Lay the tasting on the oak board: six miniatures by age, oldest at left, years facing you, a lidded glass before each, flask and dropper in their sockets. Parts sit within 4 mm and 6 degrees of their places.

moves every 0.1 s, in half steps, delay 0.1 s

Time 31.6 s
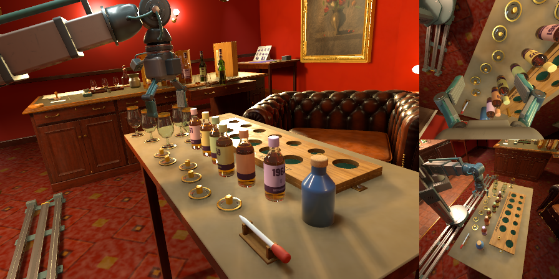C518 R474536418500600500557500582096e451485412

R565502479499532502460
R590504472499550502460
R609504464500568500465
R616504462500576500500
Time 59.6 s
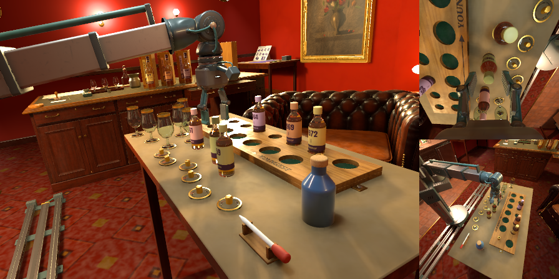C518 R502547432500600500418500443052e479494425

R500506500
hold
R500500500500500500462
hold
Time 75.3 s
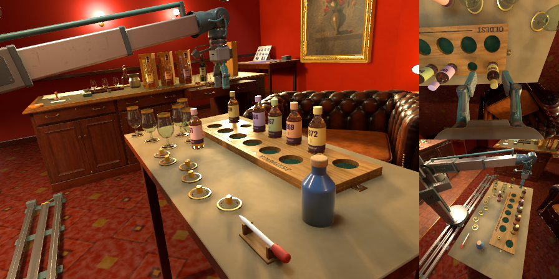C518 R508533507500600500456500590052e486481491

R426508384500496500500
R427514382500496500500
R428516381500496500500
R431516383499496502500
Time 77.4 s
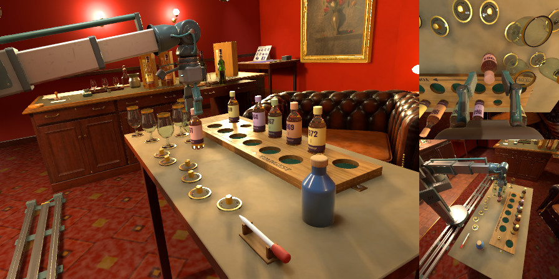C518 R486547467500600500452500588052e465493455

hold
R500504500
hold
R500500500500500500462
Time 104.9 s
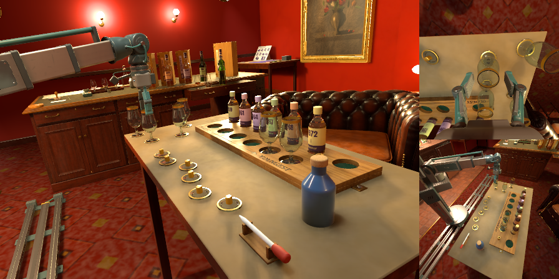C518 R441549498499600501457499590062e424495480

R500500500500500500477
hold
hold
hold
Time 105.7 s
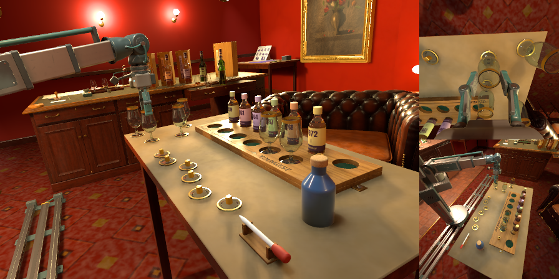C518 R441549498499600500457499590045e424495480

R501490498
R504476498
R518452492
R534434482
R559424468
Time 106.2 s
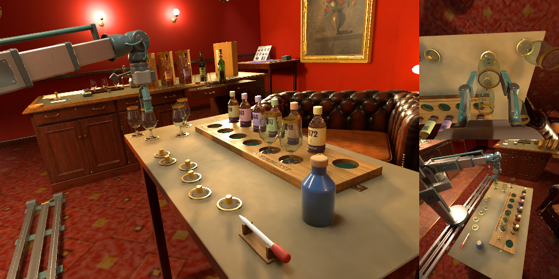C518 R442544497500600501456499590045e426489479

R582428457
R599440448
R609454443
R614464440
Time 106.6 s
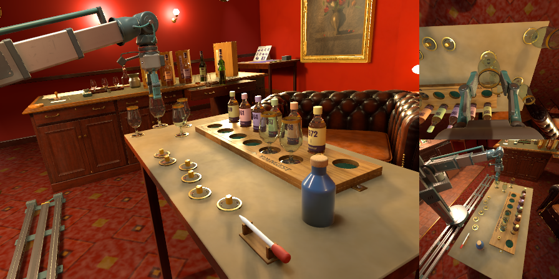C518 R457532489499600501457499590045e441480472

R616474438
R619480438
R619484438501500498500
R620486439
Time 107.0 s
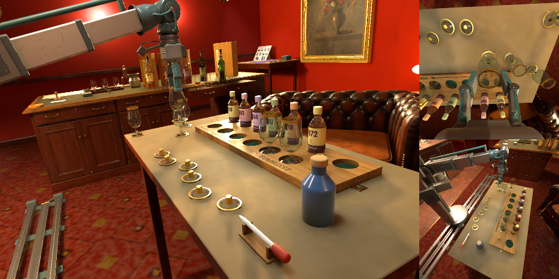C518 R477528479499600501456499590045e460476464

R620490439
R620494439
R619498438
R619502438
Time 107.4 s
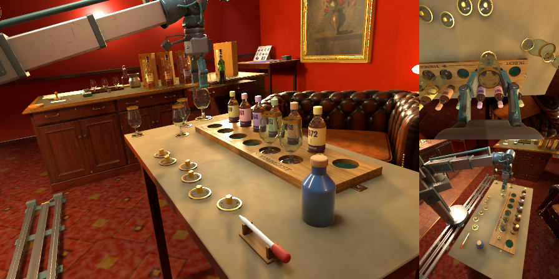C518 R498526468499600502457498590045e479474455

R617510440
R615526443
R606542446
R587558456
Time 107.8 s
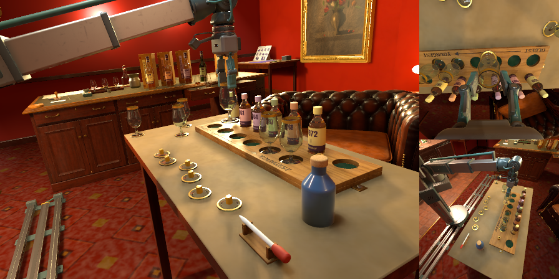C518 R519529457499600501457498590045e498477447

R564564468
R536556483
R516540490
R504522495
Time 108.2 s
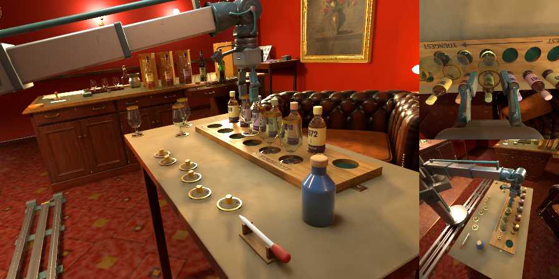C518 R529539452499600501456498590045e506486443

hold
hold
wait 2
R499504502
R499508502
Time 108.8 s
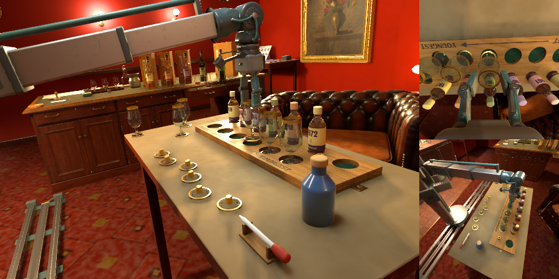C518 R530541452500600501456499590045e506487443

R499512502
R500514500
R498514499
R498514499
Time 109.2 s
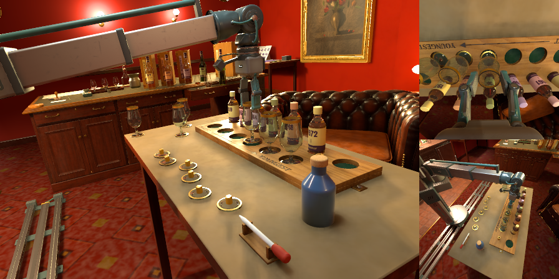C518 R529543452500600501457499590045e506490443

R500512500
R500512500
R500512500
R500512500
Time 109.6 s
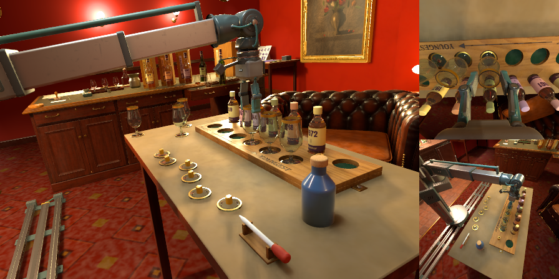C518 R529546452500600501457499590045e506492443

R500508500
hold
hold
hold
R500502500500500500518
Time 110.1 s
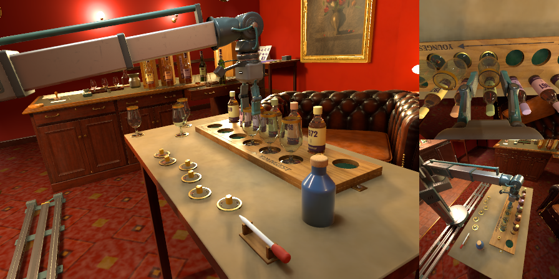C518 R529547452500600501457499590045e506492443

hold
hold
hold
hold
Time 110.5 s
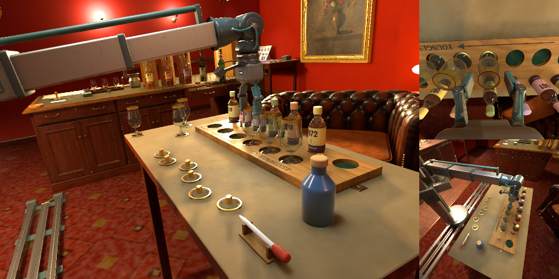C518 R529547452500600501456499590063e506493443

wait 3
R499484502
R493466505500500500506
R477442520
R456430536
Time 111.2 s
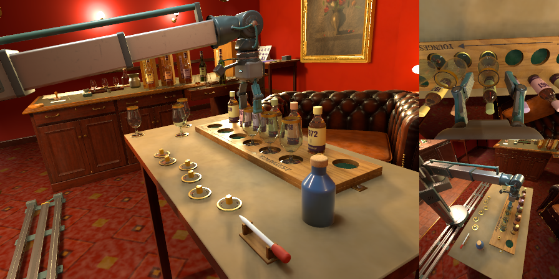C518 R529543453500600501457499590065e505488444

R436436556
R420450569
R411472579
R407488584
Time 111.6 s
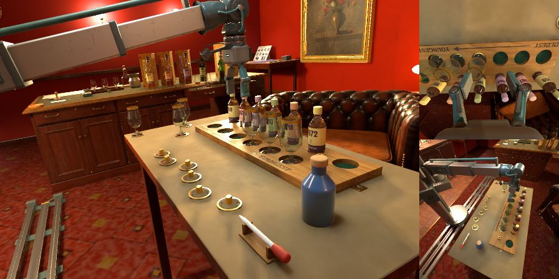C518 R517533462500600501456499590069e493480453

R407502584
R407510584
R407516584
R409520585
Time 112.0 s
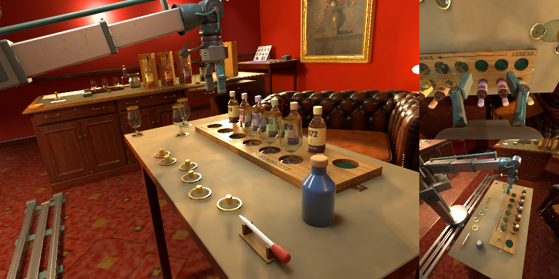C518 R501533477500600501457499590069e478481466

R409522585500500500500
R409524585
R409524585
R411524582499500502500
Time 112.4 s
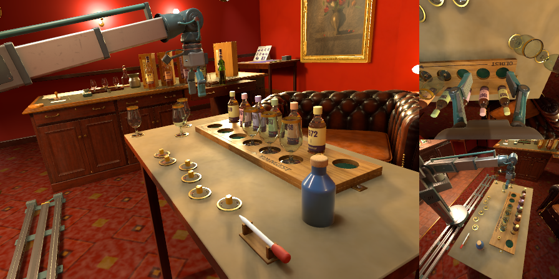C518 R485537492500600501457499590069e463485479

R419522573
R432518561
R452512543
R471508528
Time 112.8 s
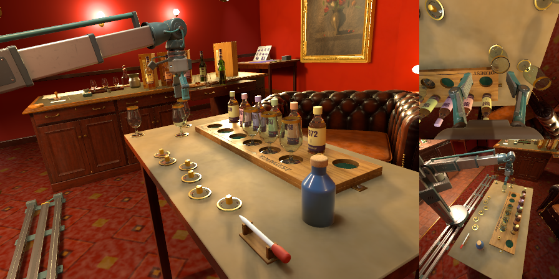C518 R472541504500600500457500590069e452488489

R484504515
hold
hold
hold
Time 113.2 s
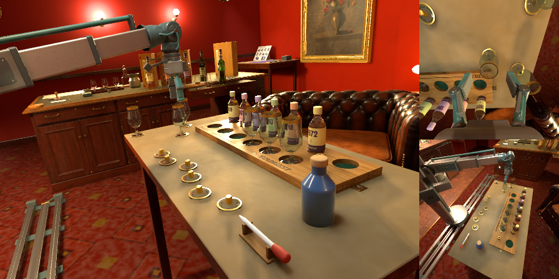C518 R469541507500600500457500590069e451488491

R500512500
R501522498501500498500
R501534498
R500536500501500498493
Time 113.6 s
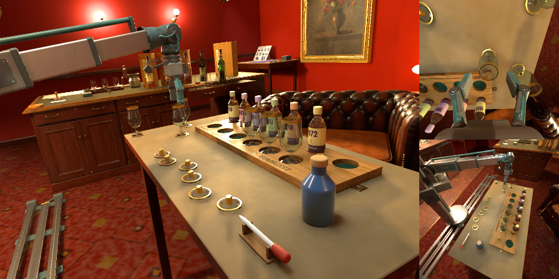C518 R469544507500600501457499590069e450491490

R500532500
R500522500
R500512500
hold
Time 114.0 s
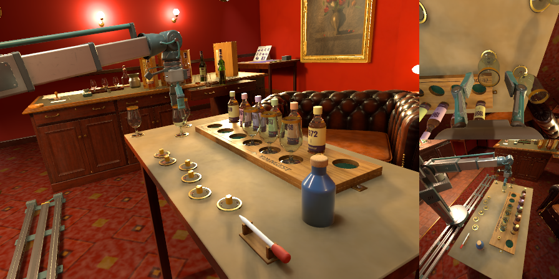C518 R469549507500600501457499590062e450495490

hold
R500500500500500500477
hold
hold
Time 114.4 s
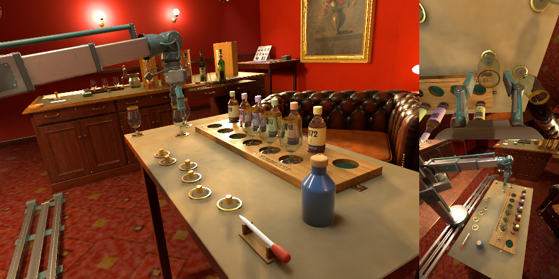C518 R469549507500600501457499590046e450495490

hold
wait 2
R500490500498500499493
R503476497498500499504
R513454490
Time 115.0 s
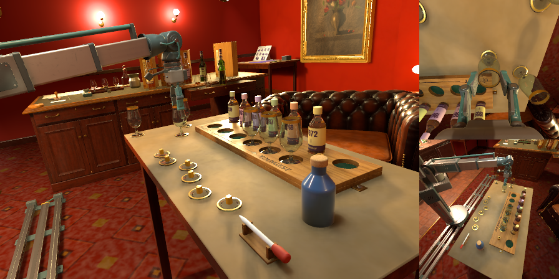C518 R469548507501600500457500590044e450494490

R528434479
R551424465
R573424452
R589436442499500502500
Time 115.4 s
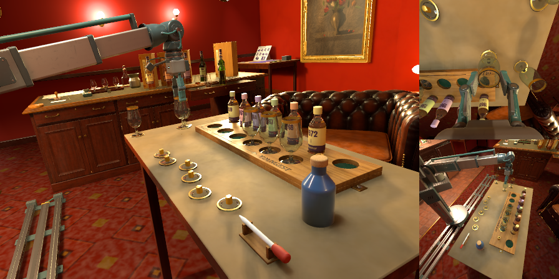C518 R475537503501600500457500590044e457483486

R598450434
R602464429
R606476428
R608486426
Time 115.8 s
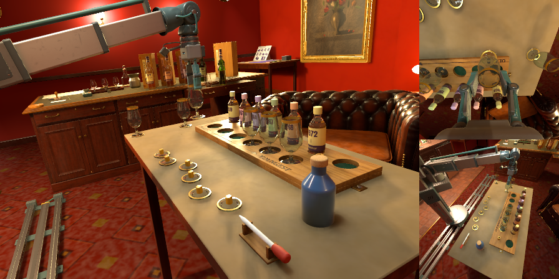C518 R492529491500600500457500590044e474477476

R608498426
R604518428
R600536433
R579554447
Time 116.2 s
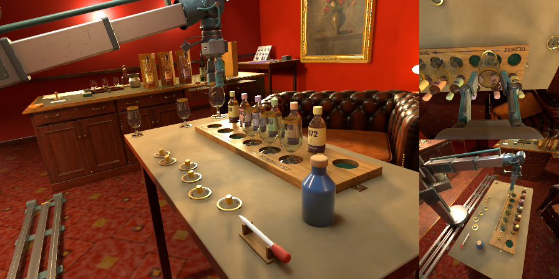C518 R510529479500600500457500590044e491478466

R558560460
R531552476
R515538489
R505522497
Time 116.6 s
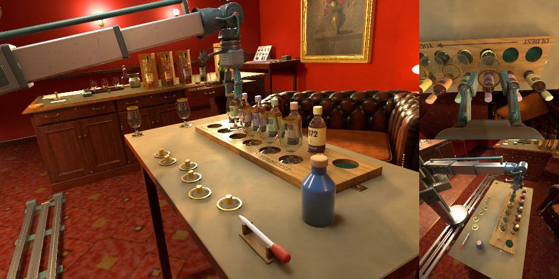C518 R520539472500600500457500590044e498486461

hold
R500502500
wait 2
R500502500
R500506500
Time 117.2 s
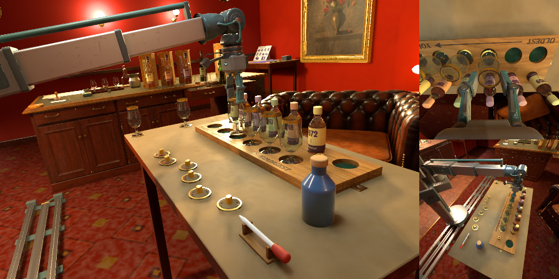C518 R520541472500600500457500590044e498487461

R500510500
R500512500
R500512500
R500512500
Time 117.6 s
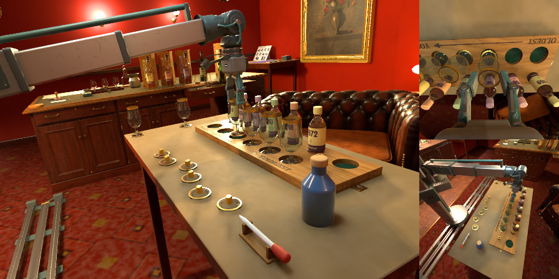C518 R520543472500600500457500590044e498489461

R500512500
R500514500
R500514500
R500512500
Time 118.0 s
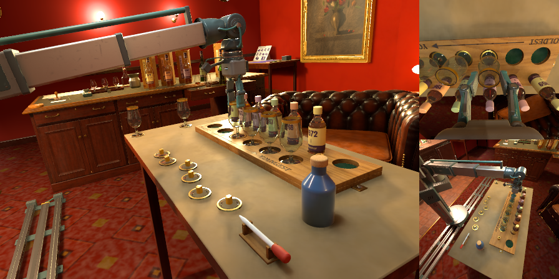C518 R520545472500600500457500590044e498491461

R500508500
hold
R500502500
hold
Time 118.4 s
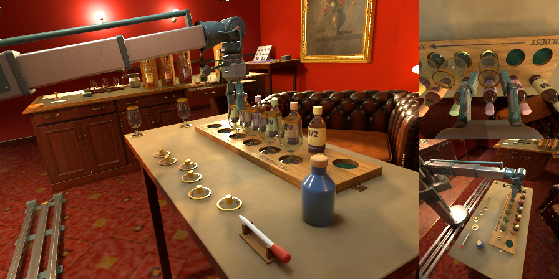C518 R520547472500600500457500590044e498492461

hold
hold
R500502500500500500519
hold
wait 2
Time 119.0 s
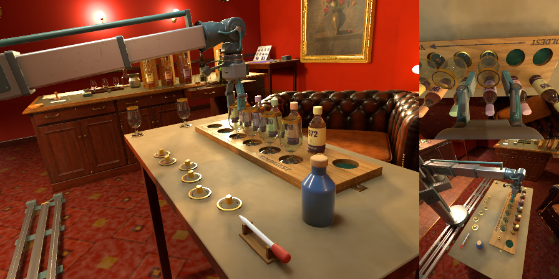C518 R520547472500600500457500590062e498493461

hold
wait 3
R496482502
R489464507500500500506
R466440518
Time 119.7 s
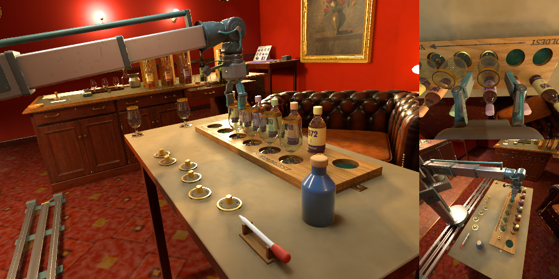C518 R520545472500600500457500590063e497490461

R440430530
R415438544
R399454551
R389476556
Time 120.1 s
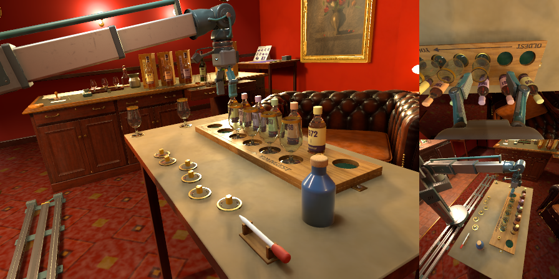C518 R509534478500600500457500590069e485481467

R384490559
R381500559499500502500
R381506559
R383510558
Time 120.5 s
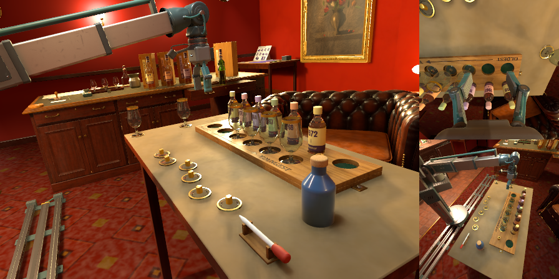C518 R489533488500600499457501590069e466480476

R383512558
R383514558
R383516558
R383518558
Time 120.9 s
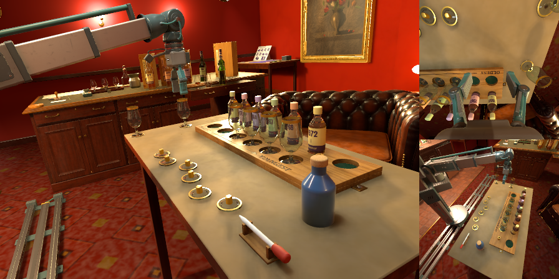C518 R468535498500600499457501590069e447483484

R383518558
R383518558
R383518558
R383518558
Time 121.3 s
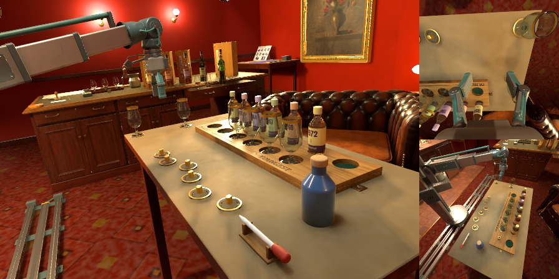C518 R448538508500600499457501590069e428486492

R385516557
R396514551
R413512544
R436510532
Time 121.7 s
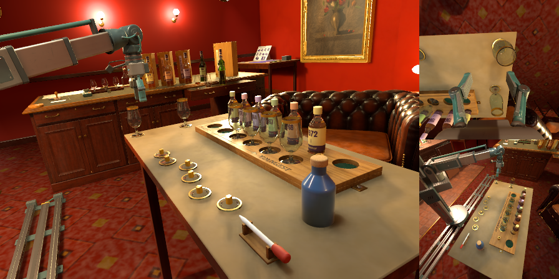C518 R428541518500600499457501590069e412488499

R458506522
R478504510
hold
hold
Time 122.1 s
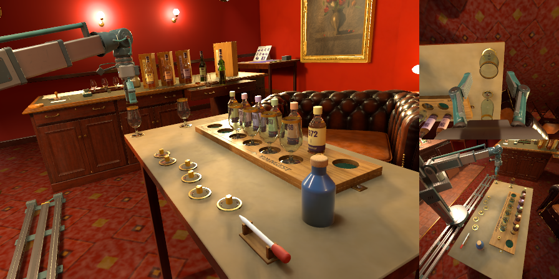C518 R421542521500600499457501590069e407489501

R500500500
hold
R500502500
R501510498
R503522497
R503532497503500500500
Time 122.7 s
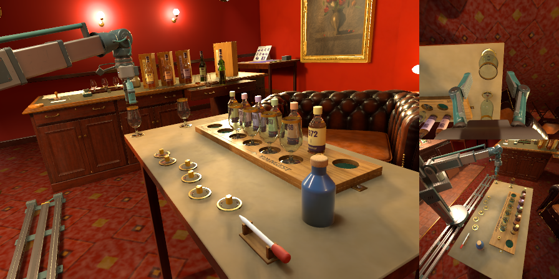C518 R421543521500600499457501590069e408490501

R503534497503500500493
R501528498
R503520500
R502512501
